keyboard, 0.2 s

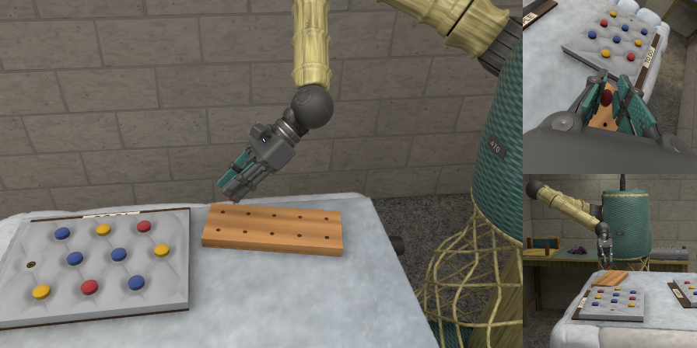R -62 547 693, -71 64 -30, -39 0 92, 19. Camera 681, 0 60 80, 100 0 0

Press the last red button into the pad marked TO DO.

> a46 r4 s15 e1 x19
